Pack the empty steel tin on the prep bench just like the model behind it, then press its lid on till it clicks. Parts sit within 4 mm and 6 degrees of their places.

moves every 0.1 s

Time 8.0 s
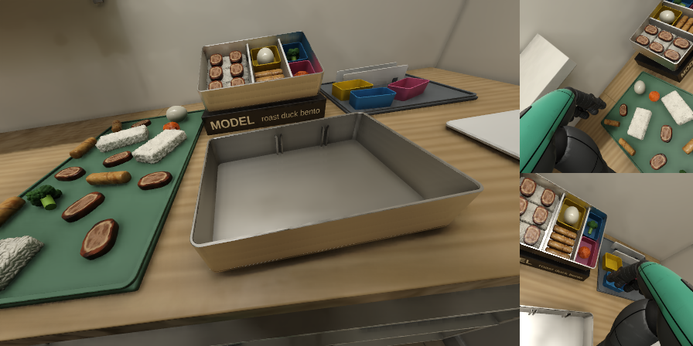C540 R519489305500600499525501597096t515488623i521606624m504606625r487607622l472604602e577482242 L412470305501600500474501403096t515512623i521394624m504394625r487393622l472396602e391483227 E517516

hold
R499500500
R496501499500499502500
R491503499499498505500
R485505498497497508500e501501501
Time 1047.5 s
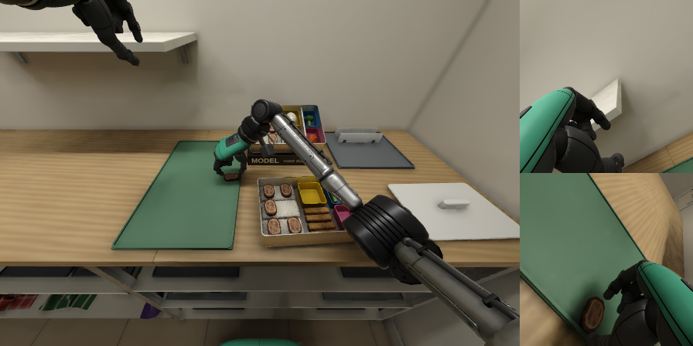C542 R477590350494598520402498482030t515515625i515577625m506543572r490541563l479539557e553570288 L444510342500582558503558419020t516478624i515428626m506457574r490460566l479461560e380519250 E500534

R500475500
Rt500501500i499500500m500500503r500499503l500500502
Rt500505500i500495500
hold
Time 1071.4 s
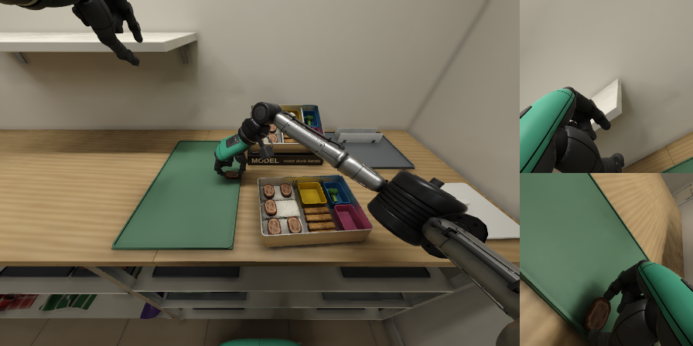C542 R477592350495598519401498484026t515519624i515576625m506544572r490540563l478540557e563559293 L444510342500582558503558419020t516478624i515428626m506457574r490460566l479461560e380519250 E500534

R501489500
R500481500
R500477499t500501500i500498500
R499475499t500502500i500498500
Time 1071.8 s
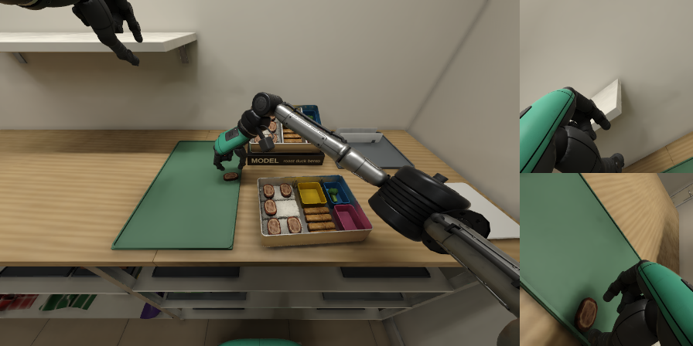C542 R477586350495598519401498484024t515519624i515573625m506544572r490540563l478540557e563556293 L444510342500582558503558419020t516478624i515428626m506457574r490460566l479461560e380519250 E500534

R499477500501501499500
R499485501501504499500t500498500i500502500
R498494501500507500500t500492500i500509500m500500502r500500502l501500501
R497499502499509500500t500488500i500512500l500500501
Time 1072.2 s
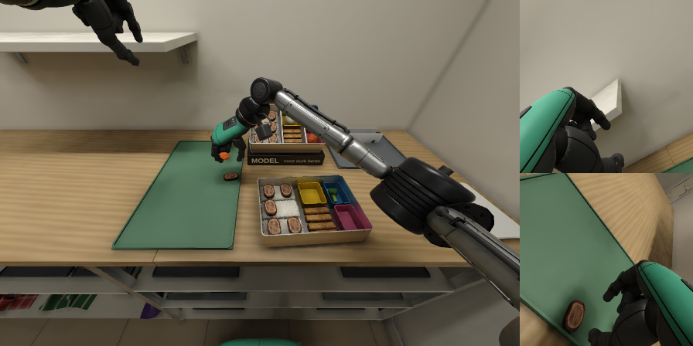C542 R477579351497598520401499489026t515518624i515575625m506544572r490540564l478540558e563554294 L444510342500582558503558419020t516478624i515428626m506457574r490460566l479461560e380519250 E500534

R497500503500510500500i500510500m500500502r500500502l500500501
R497500503500509500500l500499501
R498501502500507500500r500500501
hold
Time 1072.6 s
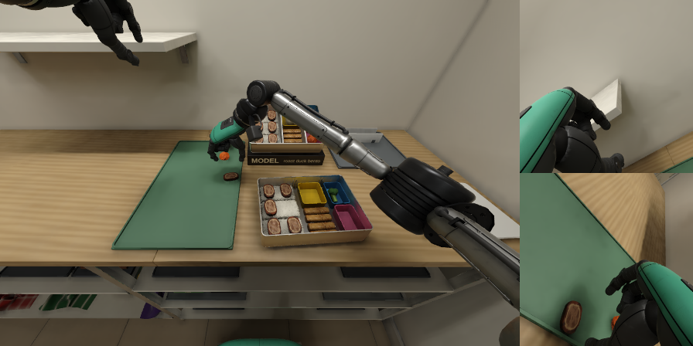C542 R476580352499598520400499502041t515509624i515585625m506544574r490540566l478539559e563554294 L444510342500582558503558419020t516478624i515428626m506457574r490460566l479461560e380519250 E500534

hold
hold
R501500499500497500500
R502502498500494501500
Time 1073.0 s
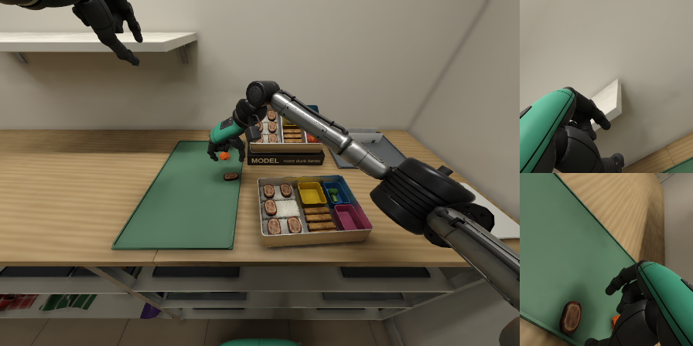C542 R476580352499598520400499501041t515508624i515585625m506544574r490540566l478539559e563554294 L444510342500582558503558419020t516478624i515428626m506457574r490460566l479461560e380519250 E500534

R502504497500491501500
R503506498500489501500
R502506498500489501500
R502507498500491501500
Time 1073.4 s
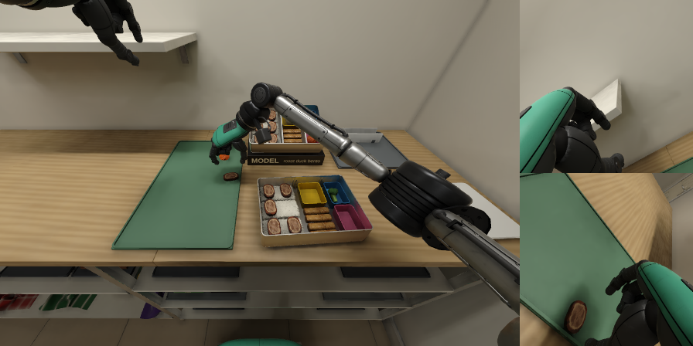C542 R477582351495598520401498487041t515508624i515585625m506544574r490540566l478539559e562555294 L444510342500582558503558419020t516478624i515428626m506457574r490460566l479461560e380519250 E500534

R501513499500494500500e500502499
R501520500
R500525500
R500525500
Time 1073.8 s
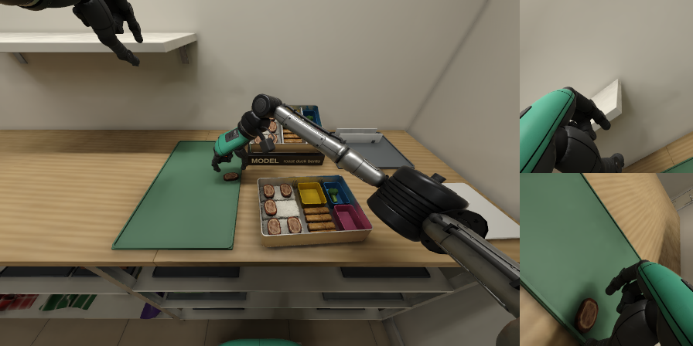C542 R477590351494598519402498482041t515508624i515585625m506544574r490540566l478539559e562558293 L444510343500582558503558419020t516478624i515428626m506457574r490460566l479461560e380519250 E500534

R500519500
R500513500
R500506499
R500502499
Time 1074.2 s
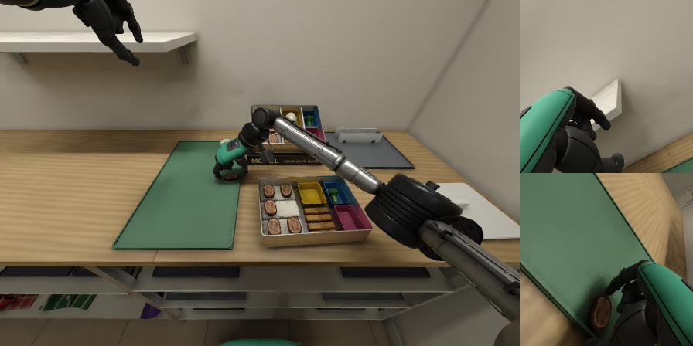C542 R477596351494598519402497482041t515508624i515585625m506544574r490540566l478539559e562561292 L444510343500582558503558419020t516478624i515428626m506457574r490460566l479461560e380519250 E500534

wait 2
R500500500
R500501500t500503500i500496500
Rt500505500i500494500
Rt500505500
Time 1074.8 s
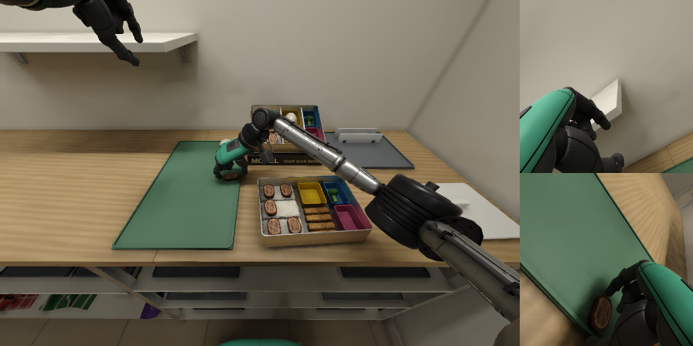C542 R477596351494598519402497482037t515511624i515583625m506544574r490540566l478539559e562561292 L444510343500582558503558419020t516478624i515428626m506457574r490460566l479461560e380519250 E500534

Rt500504500i500494500
Rt500499500i500495500
Ri500495500
Ri501495500
Ri501495500
Ri501495500
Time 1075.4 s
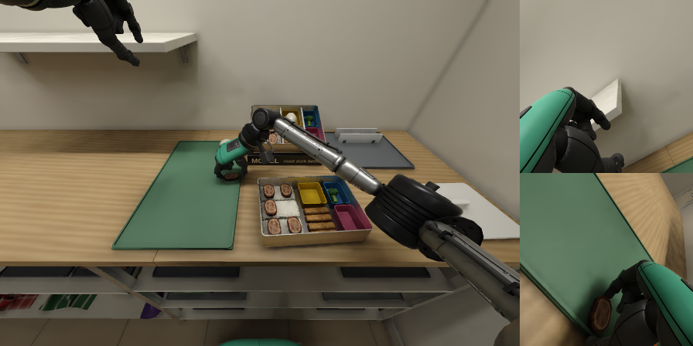C542 R477596351494598519402497482035t515511624i515579625m506544574r490540566l478539559e562561292 L444510343500582558503558419020t516478624i515428626m506457574r490460566l479461560e380519250 E500534

hold
Ri500495500
hold
Ri500495500
Rt500503500i501497500r500500499
Rm500500499l501500499
Rm500500498r500500498
Rl500501498
hold
Rm500500499
R501500500
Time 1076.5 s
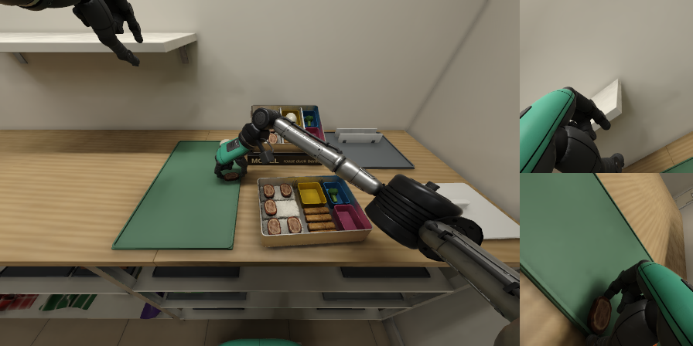C542 R477596351494598519402497482034t515512624i515578626m506544572r490540564l478540557e562561292 L444510343500582558503558419020t516478624i515428626m506457574r490460566l479461560e380519250 E500534

R501495500r500501499
R501488500500500499500
R500478500t500502500
R499472500500500499500t500501500
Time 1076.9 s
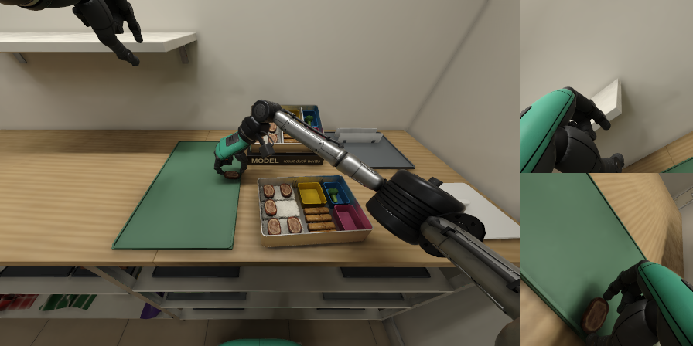C542 R477590351495598519402498482030t515514624i515575626m506544571r490541563l478540557e562559293 L444510343500582558503558419020t516478624i515428626m506457574r490460566l479461560e380519250 E500534

R499475500t500502500i500497500
R500487500t500502500i500497500
Rt500503500i500497500m500500503r500499503l501499502
Rt500505500i500495500
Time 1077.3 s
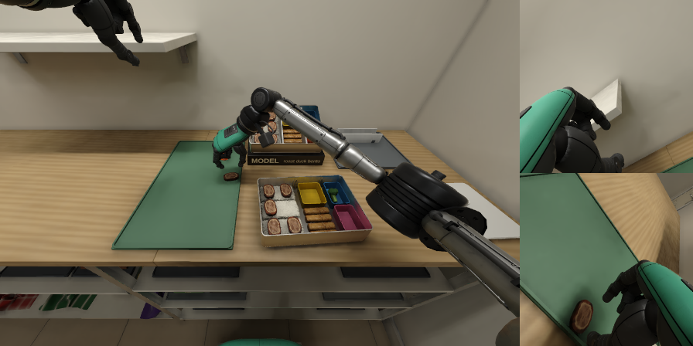C542 R477585351495598519402499482026t515516624i515572626m506543573r490540565l479539558e562556294 L444510343500582558503558419020t516478624i515428626m506457574r490460566l479461560e380519250 E500534

Rt500505500i500495500
Rt500505500i500495500l500500501
Rt500505500i500494500
Rt500505500i500494500
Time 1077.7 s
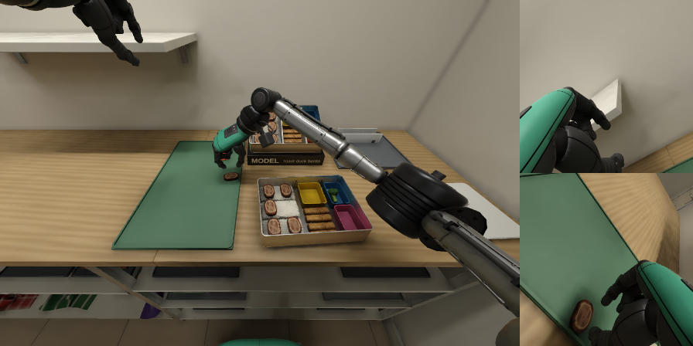C542 R477585351495598519402499482017t515522624i515566626m507544574r490540566l479539560e562556294 L444510343500582558503558419020t516478624i515428626m506457574r490460566l479461560e380519250 E500534

R500499500t500505500i500494500
R500496500t499505500i500494500
R500492500t500505500i501494500
R500488499t500505500i501494500
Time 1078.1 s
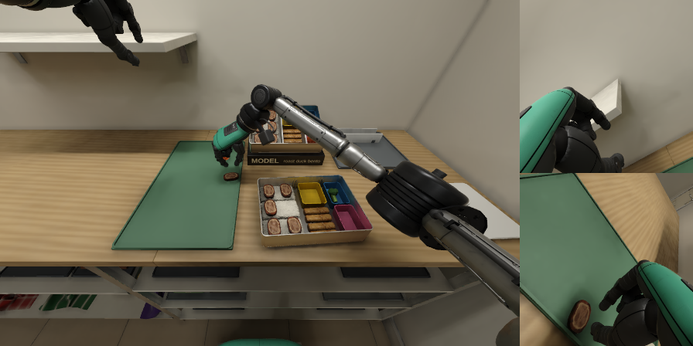C542 R477583351495598519402499482008t515528625i516558626m506544574r490540566l479539560e562555294 L444510343500582558503558419020t516478624i515428626m506457574r490460566l479461560e380519250 E500534

R500486499t500501500i500504500
R498490500500501500500t500494500i499513500
R496496501500502500500t500487500i499519500
Rt500483500i499520500
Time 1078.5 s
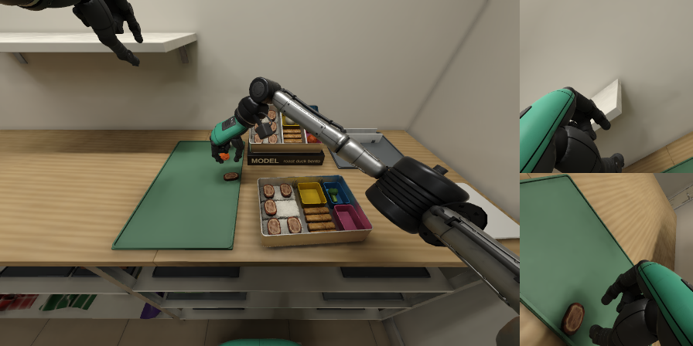C542 R476580351495598519401499484021t515521625i515572626m506544574r490540566l479539560e561553295 L444510343500582558503558419020t516478624i515428626m506457574r490460566l479461560e380519250 E500534

Rt500484500i500517500
hold
hold
hold
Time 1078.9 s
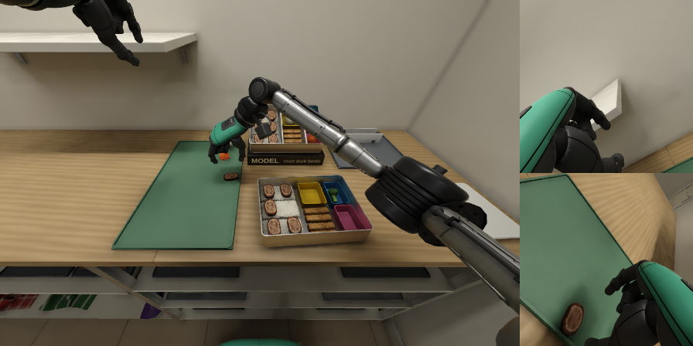C542 R476580351495598519401499484041t515508625i515585626m506544574r490540566l479539560e561553295 L444510343500582558503558419020t516478624i515428626m506457574r490460566l479461560e380519250 E500534

hold
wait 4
R502506499
R504513499500499501500
R504520500
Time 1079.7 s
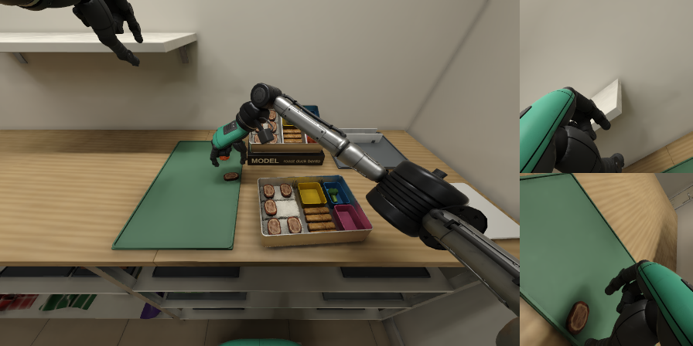C542 R477584351495598519402498483041t515508625i515585626m506544574r490540566l479539560e562555294 L444510343500582558503558419020t516478624i515428626m506457574r490460566l479461560e380519250 E500534

R502522500
R500524500
R500524500
R500519500
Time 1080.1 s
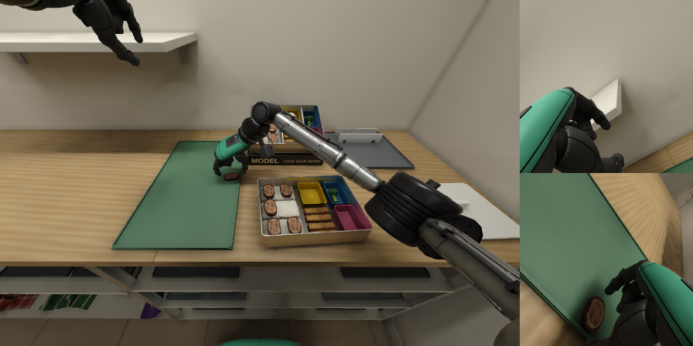C542 R477593351494598519402498483041t515508625i515585626m506544574r490540566l479539560e562560293 L444510343500582558503558419020t516478624i515428626m506457574r490460566l479461560e380519250 E500534

R500513499
R500506500
R500502500
hold
Ri499500499
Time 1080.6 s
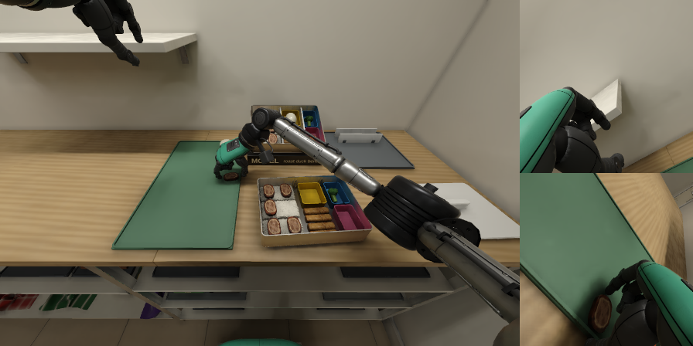C542 R477596351494598519402498483042t515508625i515585625m506544574r490540566l479539560e562561292 L444510343500582558503558419020t516478624i515428626m506457574r490460566l479461560e380519250 E500534

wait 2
Rt500502500i500497500
R500499500t500504500i500494501
hold
Rt500503500i501495500
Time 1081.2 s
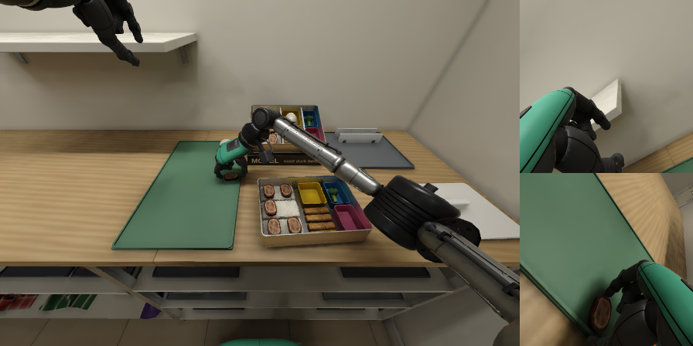C542 R477596351494598519402498483036t515512625i515581626m506544574r490540566l479539560e562561292 L444510343500582558503558419020t516478624i515428626m506457574r490460566l479461560e380519250 E500534

Rt500503500i501496500
Rt500503500i501495500
Rt500503500i500495500
Rt500504500i500495500
Rt500501500i500498500
Rm500500499r500500499l500500499
Rm500500498r500500498l500500498
hold
Rm500500498
Rt500503499i500497499r500501499
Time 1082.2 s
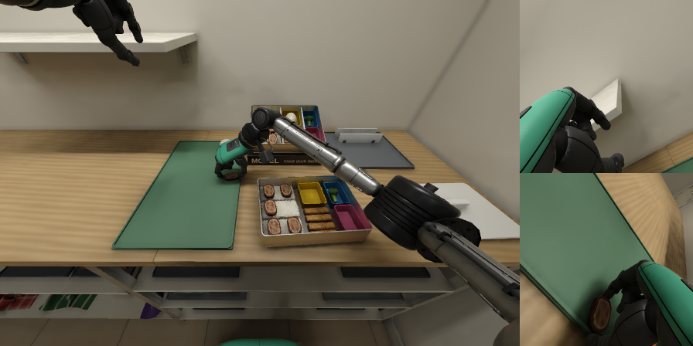C542 R477596351494598519402498483033t515514625i515578626m506544572r490540564l478539558e562561292 L444510343500582558503558419020t516478624i515428626m506457574r490460566l479461560e380519250 E500534

hold
R500499500
R500494500t500502500
R500487500
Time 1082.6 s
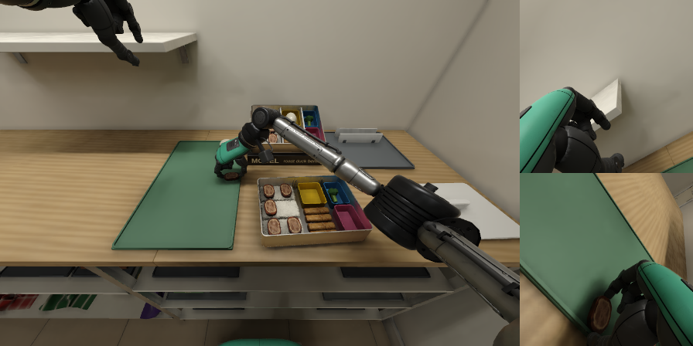C542 R477595351494598519401498483030t515515624i515578625m506544572r490541564l478539558e562561292 L444510343500582558503558419020t516478624i515428626m506457574r490460566l479461560e380519250 E500534

R500479500500500499500i500497500
R500474500
R500481499t500501500i500498500
Rt500500501i500501500m500500503r500499503l500500502
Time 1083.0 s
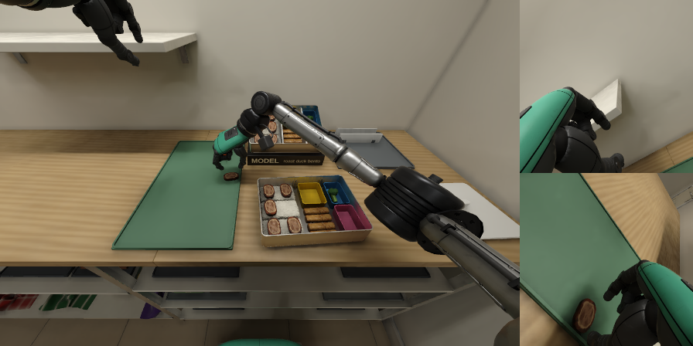C542 R477586351495598519401499483028t515516624i515575625m507544572r490541564l478539558e561557294 L444510343500582558503558419020t516478624i515428626m506457574r490460566l479461560e380519250 E500534

Rt500504500i500496500
Rt500505500
Rt500506500
Rt500505500i500496500
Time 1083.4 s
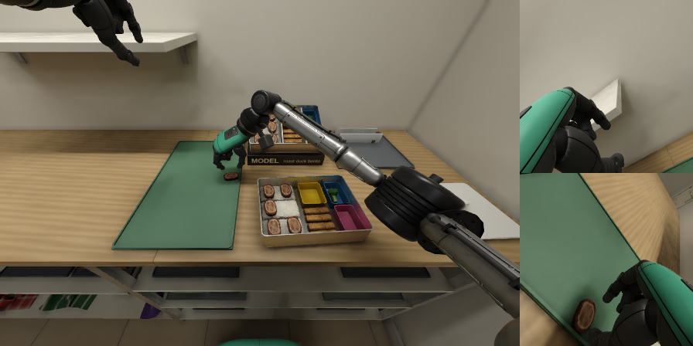C542 R477586351495598519401499483022t515521624i515571625m507544574r490540566l478539560e561557293 L444510343500582558503558419020t516478624i515428626m506457574r490460566l479461560e380519250 E500534

Rt500504500i500496500
Rt500504500
R500497500t500504500i500496500
R500493500t500504500i500496500
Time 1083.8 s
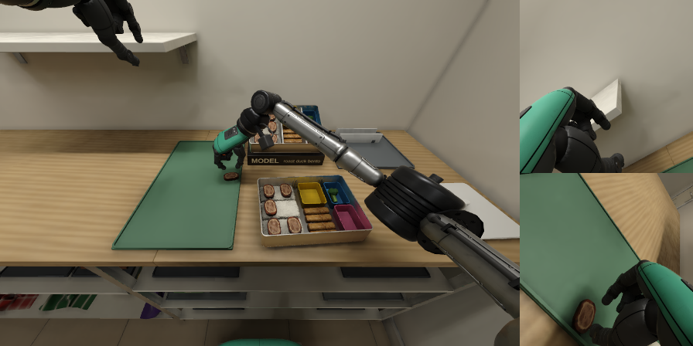C542 R477586351495598519401499483015t515526624i515567625m507544574r490540566l478539560e561557293 L444510343500582558503558419020t516478624i515428626m506457574r490460566l479461560e380519250 E500534

R500488500t500505500i500496500
R500484499t499505500i500496500
R499484500t500494500i500507500
R497491501500501500500t500486500i500514500
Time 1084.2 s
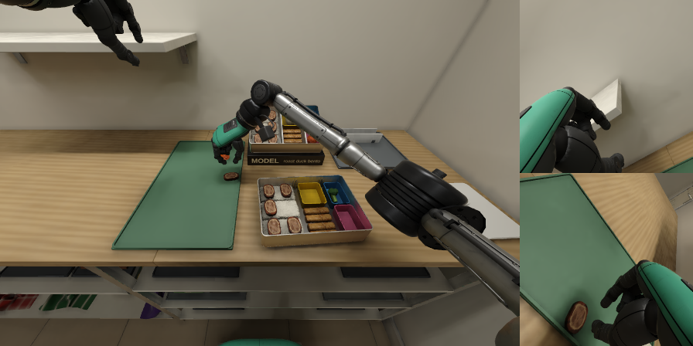C542 R477581351495598519401499483010t515530625i515564625m507544574r490540566l478539560e561555294 L444510343500582558503558419020t516478624i515428626m506457574r490460566l479461560e380519250 E500534

R497498501500502500500t500481500i500519500
R498500501t500484500i500515500
hold
hold
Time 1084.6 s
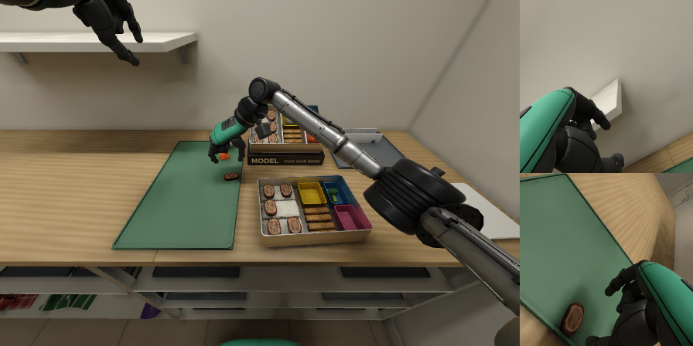C542 R476580351496598519401499485039t515510625i515584625m507544574r490540566l478539560e560554294 L444510343500582558503558419020t516478624i515428626m506457574r490460566l479461560e380519250 E500534

hold
hold
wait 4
R502506499
R504513498500499501500
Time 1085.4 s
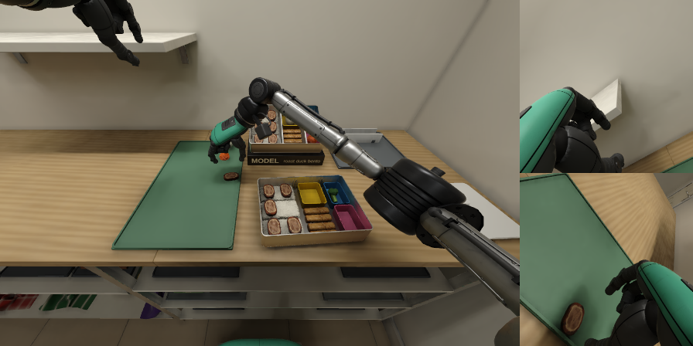C542 R476581351496598519401499485041t515508625i515585625m507544574r490540566l478539560e561555294 L444510343500582558503558419020t516478624i515428626m506457574r490460566l479461560e380519250 E500534

R504520499
R502523499
R500525500
R500524500
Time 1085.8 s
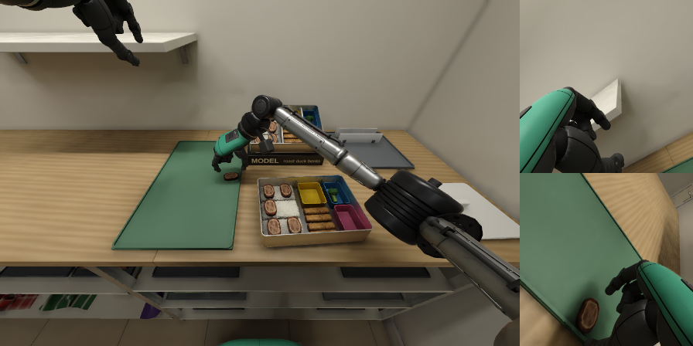C542 R477590351495598519401498484041t515508625i515585625m507544574r490540566l478539560e562559293 L444510343500582558503558419020t516478624i515428626m506457574r490460566l479461560e380519250 E500534

R500518500
R500513500
hold
R500502499
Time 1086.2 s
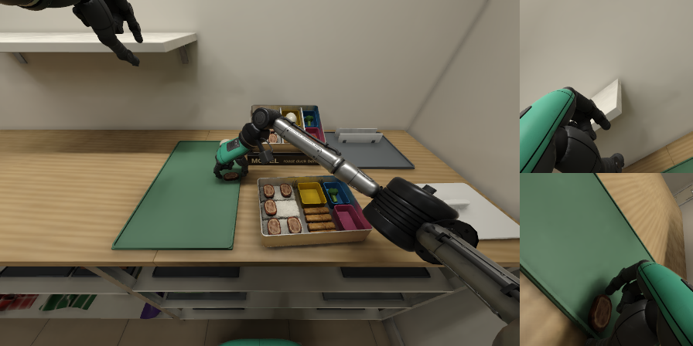C542 R477596351494598519401498484041t515508625i515585625m507544574r490540566l478539560e562562292 L444510343500582558503558419020t516478624i515428626m506457574r490460566l479461560e380519250 E500534

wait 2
Rt500503500i500497500
Rt500505500i500495500
hold
Rt500504500i500495500
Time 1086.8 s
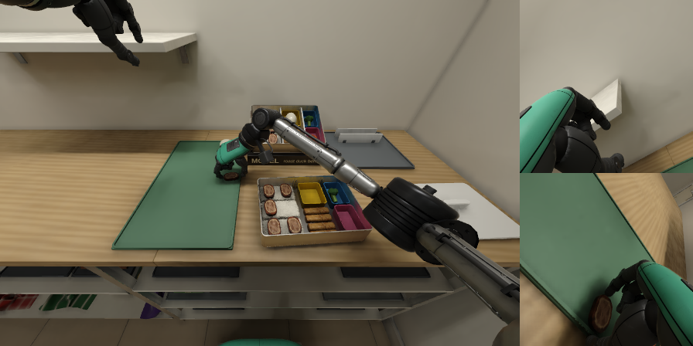C542 R477596351494598519401498484036t515512625i515582625m507544574r490540566l478539560e562562292 L444510343500582558503558419020t516478624i515428626m506457574r490460566l479461560e380519250 E500534

Rt500503500i500495500
Rt500503500i500495500
Rt500499500i500495500
Rt500501500i500498500r500500499
Rm500500498r500501498l501500499
Rt500502500i500498500l501500498
Rt500502500m500500498r500500498
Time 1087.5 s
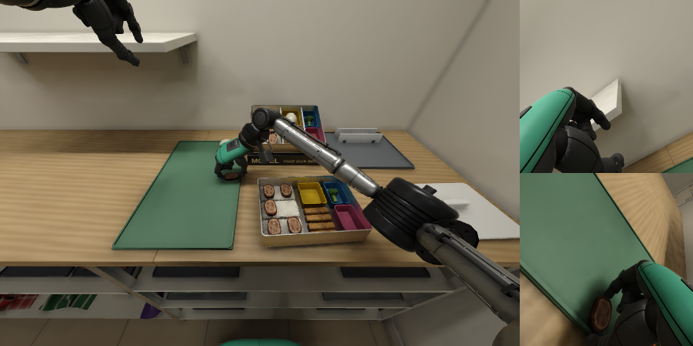C542 R477596351494598519401498484033t515514625i515579625m507544573r490541565l479539558e562562292 L444510343500582558503558419020t516478624i515428626m506457574r490460566l479461560e380519250 E500534

hold
Rm500500499
hold
R500495500
R500488500500500499500
R500478500t500502500i501497500
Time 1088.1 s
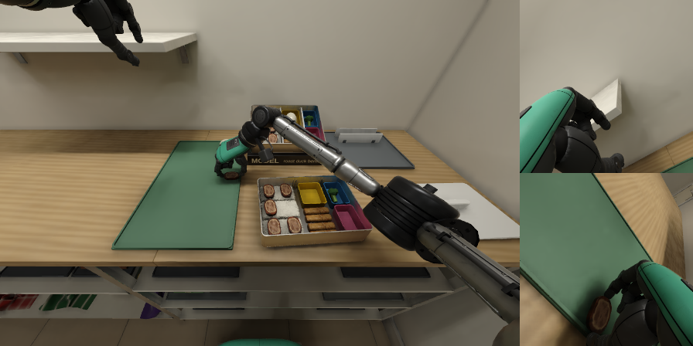C542 R477594351495598519401498484031t515515625i515578625m507544572r490540564l479539558e562561292 L444510343500582558503558419020t516478624i515428626m506457574r490460566l479461560e380519250 E500534

R500472500i501497500
R500475500t500502500i500497500
Rt500502500
Rt500503500i500497500m500500503r500500502l500500502
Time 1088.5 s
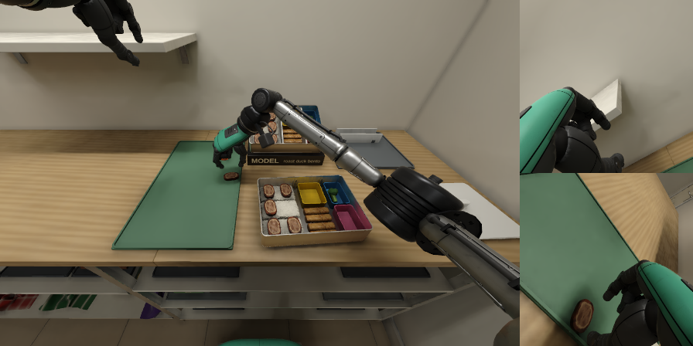C542 R477585351495598520401499484028t515517625i515574625m507544572r490540564l479539558e561557293 L444510343500581558503558419020t516478624i515428626m506457574r490460566l479461560e380519250 E500534

R500500500t500505500i500495500
Rt500505500i500495500
Rt500505500i500495500
Rt500505500i500495500
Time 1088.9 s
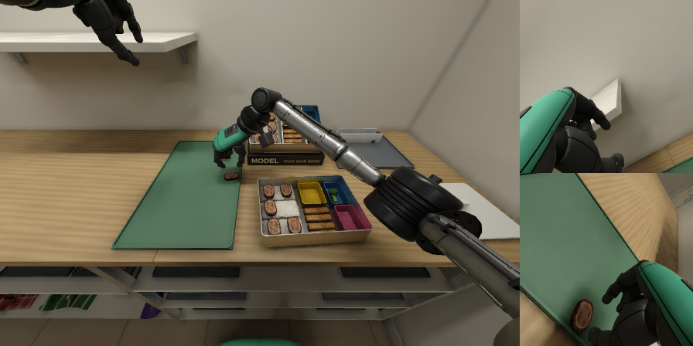C542 R477585351495598519401499484020t515522625i515569626m507544574r490540566l479539560e561557293 L444510343500582558503558419020t516478624i515428626m506457574r490460566l479461560e380519250 E500534

Rt500505500i500495500
Rt500506500i500495500
R500497500t499506500i500494500
R500493500t499506500i500494500
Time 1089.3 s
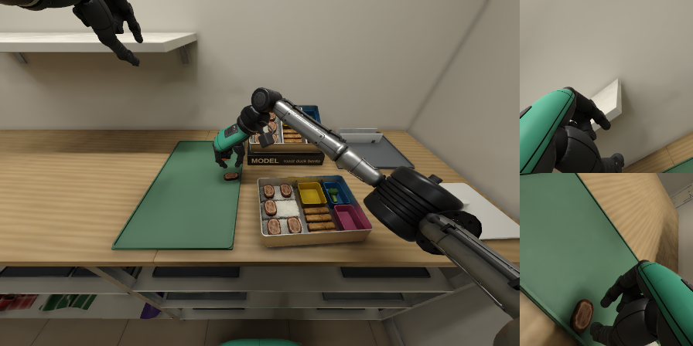C542 R477585351495598519401499484010t515528625i515563626m507544575r490540566l479539560e561557293 L444510343500582558503558419020t516478624i515428626m506457574r490460566l479461560e380519250 E500534

R500489500t500505500i501494500
R500487499t500501500i500498500
R498489500t500494500i499509500
R496494501t500487500i499515500
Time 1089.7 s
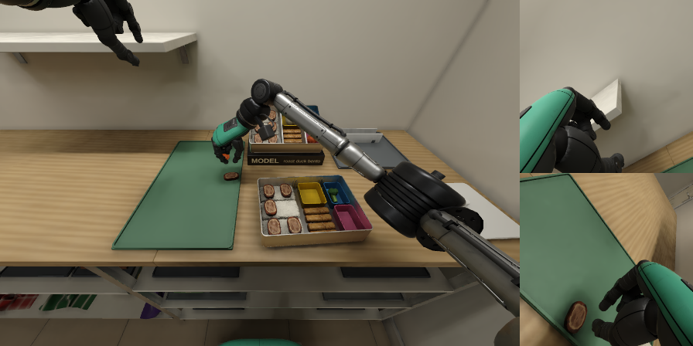C542 R477580351495598519401499484006t515531625i515560626m507544575r490540566l479539560e561555294 L444510343500582558503558419020t516478624i515428626m506457574r490460566l479461560e380519250 E500534

R496499501500500499500t500483500i499519500
Rt500482500i500519500
hold
hold
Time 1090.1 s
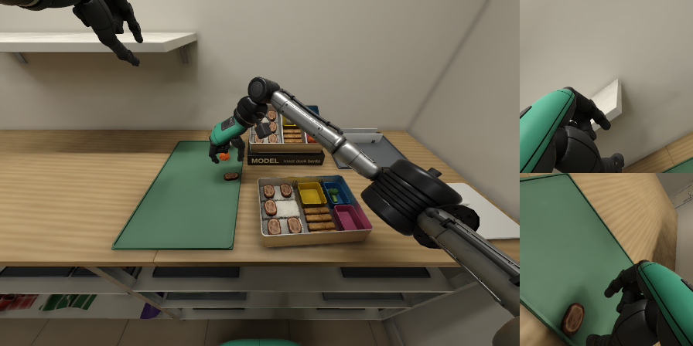C542 R476580351496598519401499484037t515511625i515583626m507544575r490540566l479539560e559555294 L444510343500582558503558419020t516478624i515428626m506457574r490460566l479461560e380519250 E500534

hold
hold
R500499500
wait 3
R503506499500500501500
